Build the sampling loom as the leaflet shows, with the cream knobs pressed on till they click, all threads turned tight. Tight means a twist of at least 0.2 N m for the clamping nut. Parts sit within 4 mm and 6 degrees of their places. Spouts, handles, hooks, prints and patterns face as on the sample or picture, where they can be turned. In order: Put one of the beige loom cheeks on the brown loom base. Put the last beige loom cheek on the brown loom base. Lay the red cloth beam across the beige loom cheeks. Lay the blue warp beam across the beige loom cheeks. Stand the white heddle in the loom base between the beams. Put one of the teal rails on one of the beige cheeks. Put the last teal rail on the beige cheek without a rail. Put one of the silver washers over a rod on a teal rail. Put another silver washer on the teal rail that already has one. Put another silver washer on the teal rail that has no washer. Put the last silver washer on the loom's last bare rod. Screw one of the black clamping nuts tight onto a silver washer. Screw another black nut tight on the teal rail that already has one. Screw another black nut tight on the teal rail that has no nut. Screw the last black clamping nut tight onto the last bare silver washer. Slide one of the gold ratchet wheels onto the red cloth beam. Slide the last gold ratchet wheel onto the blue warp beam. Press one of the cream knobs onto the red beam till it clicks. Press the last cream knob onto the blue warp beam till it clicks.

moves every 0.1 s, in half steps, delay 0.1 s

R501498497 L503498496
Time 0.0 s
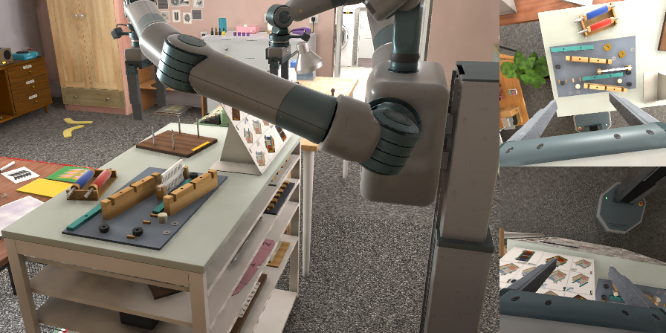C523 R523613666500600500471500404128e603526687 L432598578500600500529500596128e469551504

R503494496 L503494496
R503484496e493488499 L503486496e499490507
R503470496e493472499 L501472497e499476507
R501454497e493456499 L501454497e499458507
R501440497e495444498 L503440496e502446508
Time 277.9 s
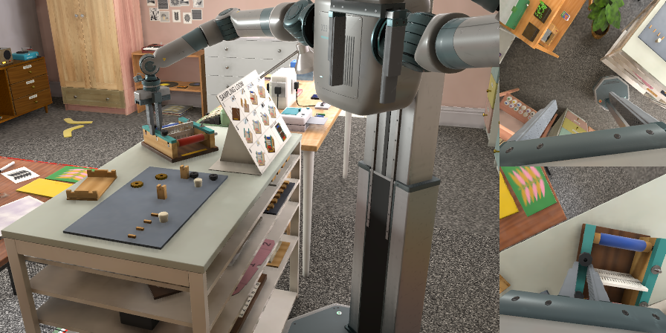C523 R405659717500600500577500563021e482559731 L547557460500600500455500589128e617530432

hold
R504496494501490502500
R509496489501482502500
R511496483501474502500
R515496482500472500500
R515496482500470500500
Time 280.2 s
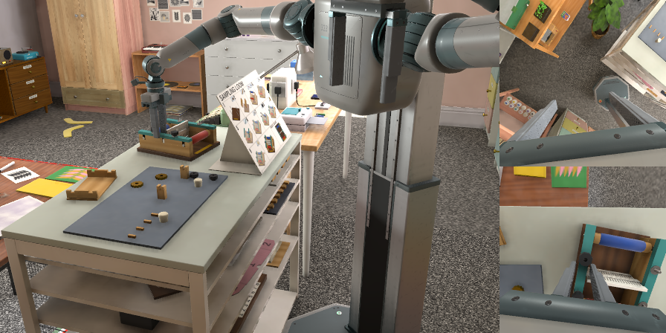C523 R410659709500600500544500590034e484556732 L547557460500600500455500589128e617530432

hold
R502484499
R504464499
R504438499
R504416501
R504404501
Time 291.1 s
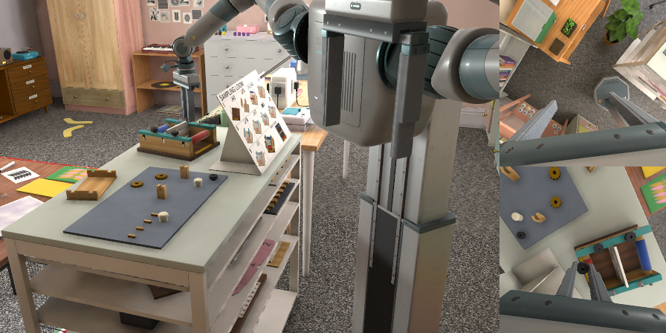C523 R440641701500600499443501582026e508524686 L537557402500600500455500589128e606530373

R523504653503456501500
R523514646503454501500
R520528622502452499500
R517542595502454499500
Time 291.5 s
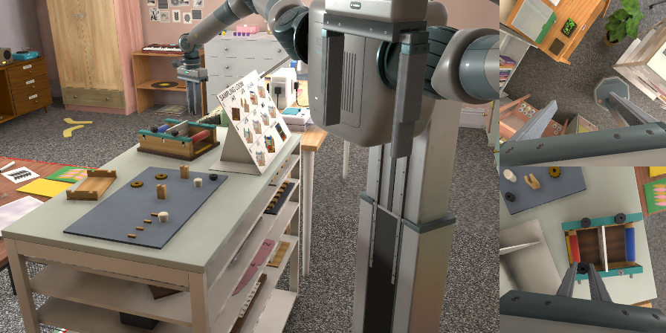C523 R443641725500600499426500567026e507532687 L537557402500600500455500589128e606530373

R509544560503462501500
R506540532503474501500
R503530512
R505520504
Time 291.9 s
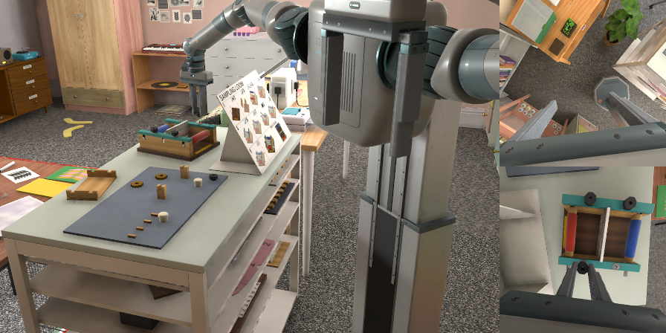C523 R445648737500600499413500550026e501541686 L536557402500600500455500589128e606530373

hold
hold
hold
hold
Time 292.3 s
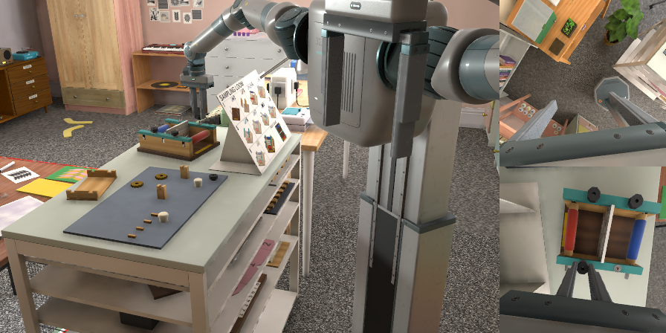C523 R445651737500600500412500547026e499543686 L537557402500600500455500589128e606530373

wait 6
R502498499
R502502499
R501506497
R502510499
R502512499
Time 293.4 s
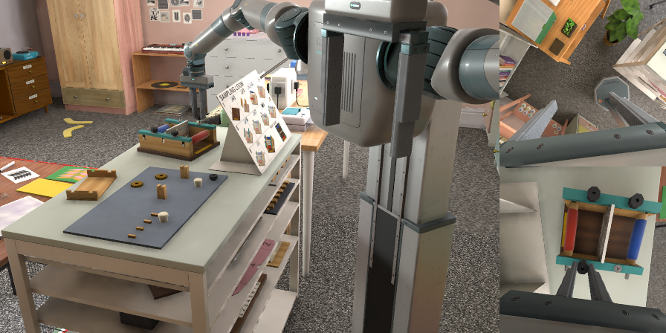C523 R445651737500600500412500547026e499543686 L537557402500600500455500589128e606530373

R503514498
R503512498
R503508498
R502504499
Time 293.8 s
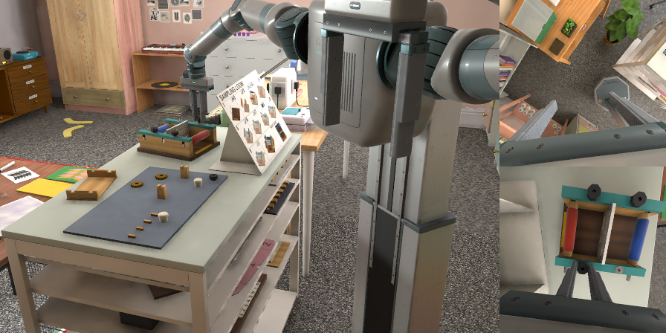C523 R445654737500600500412500548026e498544686 L537557402500600500455500589128e606530373

hold
hold
hold
R502502499500544500500
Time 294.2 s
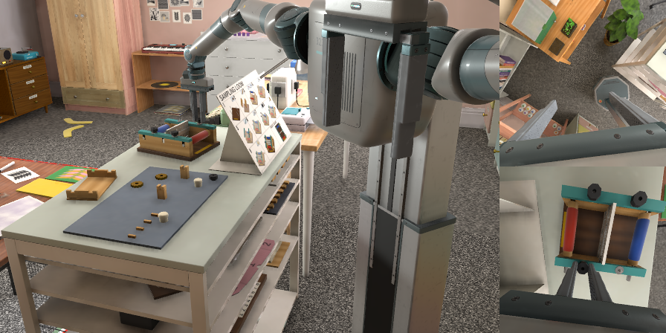C523 R445654737500600500412500548026e498544686 L537557402500600500455500589128e606530373

R502502499500590500500
R502500499500630500500
R502498499500648500500e494496499
R502498499500654500500
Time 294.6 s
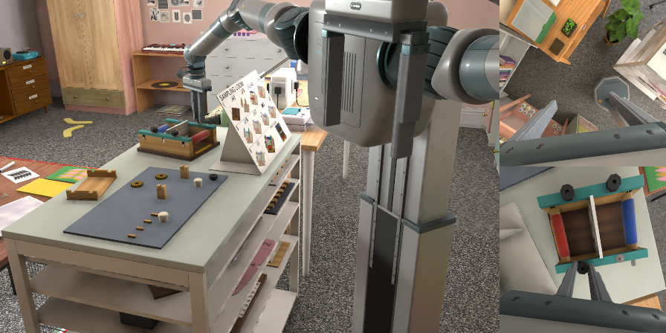C523 R445654737500600500440500580026e497544685 L537557402500600500455500589128e606530373

R502498499500656500500
R502498499500656500500
R502498499500656500500
R502498499500656500500
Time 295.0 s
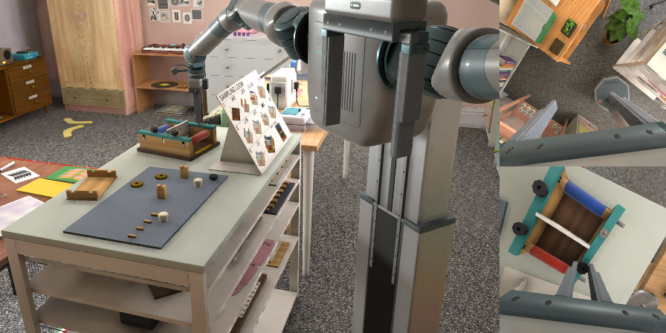C523 R445654737500600500517500599026e496543685 L537557402500600500455500589128e606530373

R502498499500656500500
R502498499500656500500
R502498499500656500500
R502498499500656500500
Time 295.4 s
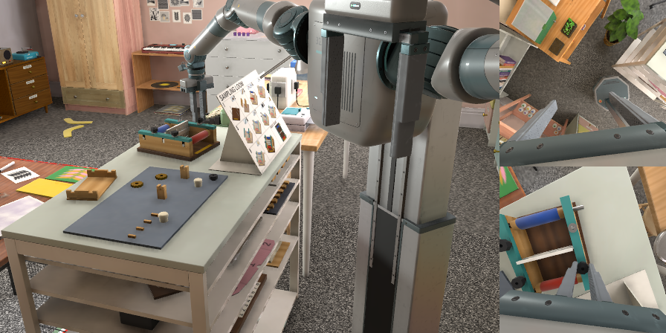C523 R445654737500600500583500555026e493541684 L537557402500600500455500589128e606530373

R502498499500656500500
R502498499500656500500e492496495
R502498499500656500500
R502498499500656500500
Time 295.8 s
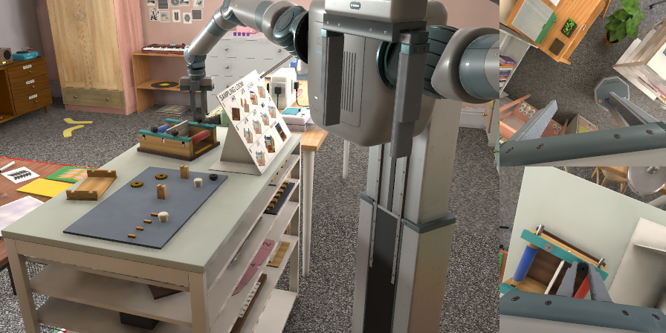C523 R445654737500600500597500477026e491540683 L537557402500600500455500589128e606530373

R502498499500656500500
R502498499500656500500
R502498499500656500500
R502498499500656500500
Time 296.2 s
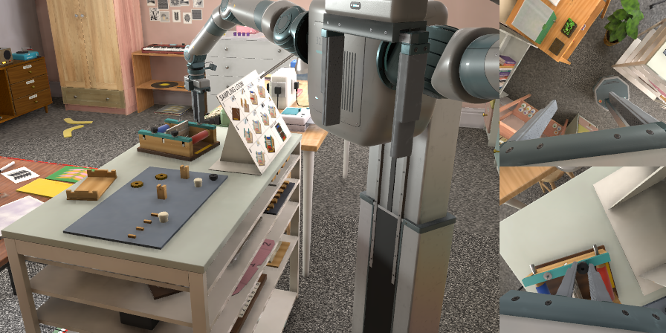C523 R445654737500600500550500413026e490540682 L537557402500600500455500589128e606530373

R502498499500650500500e493498497
R502498499500618500500
R502498499500570500512
R502498499500494500500
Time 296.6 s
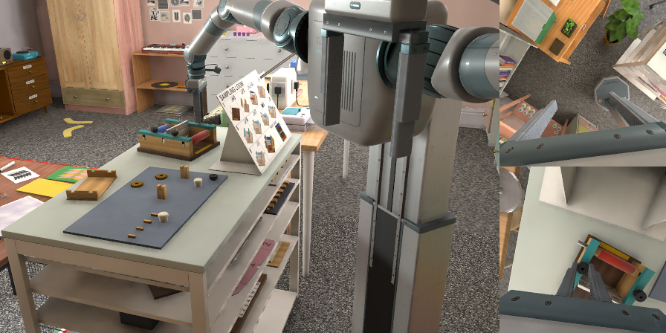C523 R445654737500600500479500402029e489539682 L537557402500600500455500589128e606530373

R503496501500426500500
R503496501500376500500
R503496501500352500500
R504496500500344500500
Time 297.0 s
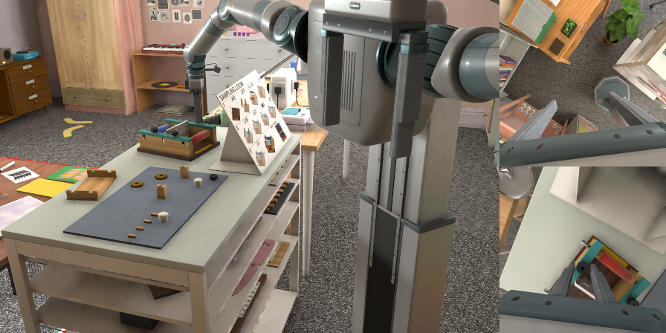C523 R445654737500600499512499401038e489540682 L537557402500600500455500589128e606530373

R503498498501342502500e517504508
R503498498501342502500
R502498499501340502500
R503498501500340500500
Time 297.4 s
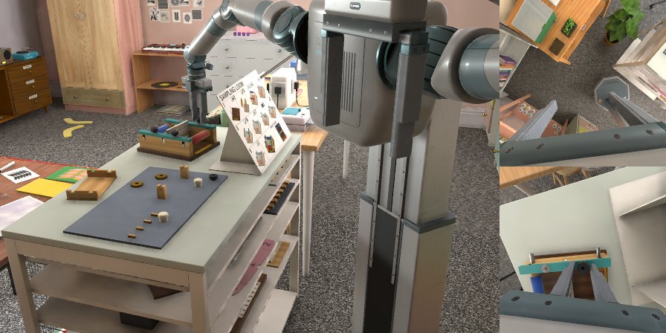C523 R445654737500600500581500441038e491540683 L537557402500600500455500589128e606530373

R502498499500340500500
R504498500502340499500
R502498499500340500500
R504498500500340500500
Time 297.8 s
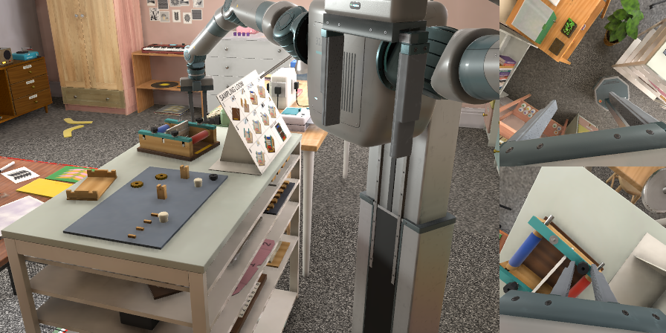C523 R445654737500600500598500521038e492541683 L536557402500600500455500589128e606530373

R503498498500340500500
R502498499500340500500e515508505
R502496499500340500500
R502498499500340500500
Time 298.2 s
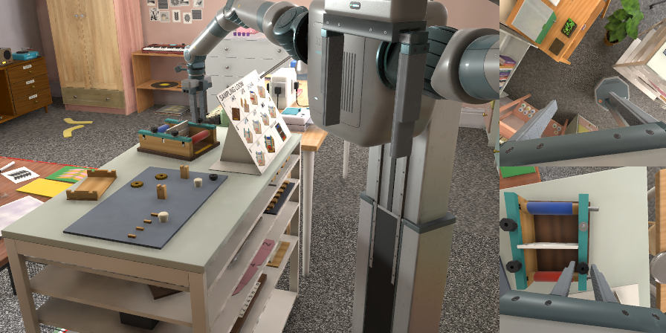C523 R445654737500600500550500587038e494542684 L537557402500600500455500589128e606530373

R504498500500340500500
R504498500500340500500
R504498500500340500500
R502496499500340500500e516512507
